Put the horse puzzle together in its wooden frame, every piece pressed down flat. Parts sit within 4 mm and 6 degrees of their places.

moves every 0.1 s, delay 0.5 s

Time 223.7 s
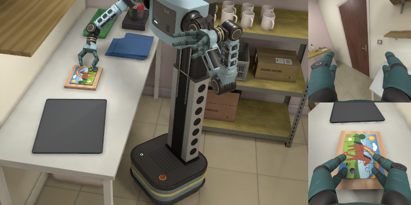C538 R411831771490564424400495509060t519462631i519538631m481538631r481462631e474747829 L535690585414507450451512586112t519566631i519434631m481434631r481566631e588760628

hold
hold
Rr500500501
hold
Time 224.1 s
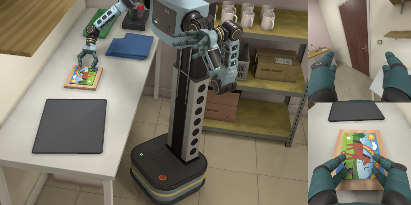C538 R411833770490564424401495509060t519462631i519538631m481538631r481461631e473749828 L536690585414507450451512586112t519566631i519434631m481434631r481566631e588760628

hold
R500498501
R500494500r500499502
R497491497
R494491493r500499501
R493495491r500500499
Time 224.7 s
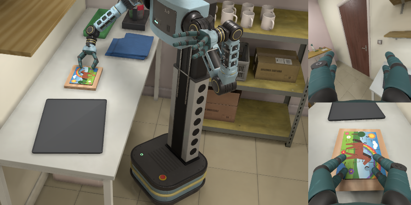C538 R411834770491564424400496509060t519462631i519538631m481538631r481463630e473750827 L536690585414507450451512586112t519566631i519434631m481434631r481566631e588760628

R493499490
R495504493
R497507496
R499510498
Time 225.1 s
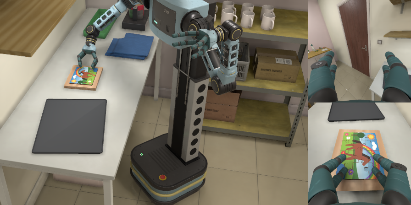C538 R410832770490564424401495509060t519462631i519538631m481538631r481462632e473749828 L535690585414507450451512586112t519566631i519434631m481434631r481566631e589760628

R500511499
R501508499
R501507500
hold
